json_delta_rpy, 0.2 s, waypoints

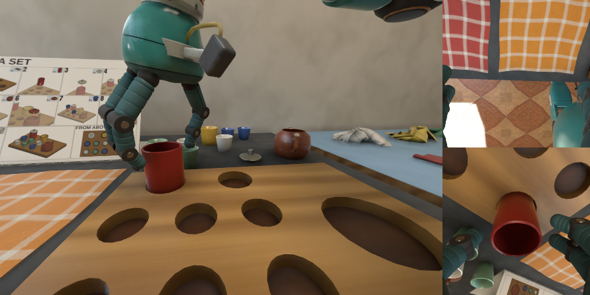R 395 49 887, 18 19 -97, -72 69 0, 69, tips 0 -44 145, 12 43 146, -12 43 146. L 300 367 1068, 0 0 -100, 0 -100 0, 126, tips 0 75 145, 12 -74 147, -12 -74 147. Base. Head -6 17. Camera 187 -9 946, 95 -10 -29, -10 -100 0

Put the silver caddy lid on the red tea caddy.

{"right": {"position": {"x": -2.2, "y": -7.0, "z": 22.7}, "rotation": {"roll": 0.2, "pitch": 0.2, "yaw": 0.1}, "thumb": {"thumb_x": 0.0, "thumb_y": -0.3, "thumb_z": 0.0}, "index": {"index_x": 0.0, "index_y": 0.4, "index_z": 0.0}, "middle": {"middle_x": 0.0, "middle_y": 0.4, "middle_z": 0.0}}, "left": {"position": {"x": 0.2, "y": 0.1, "z": -0.4}, "rotation": {"roll": 0.0, "pitch": 0.2, "yaw": 0.1}}, "base": {"forward": 0.1, "left": 0.3, "turn_left": 0.0}, "head": {"pan": 0.0, "tilt": 0.1}}
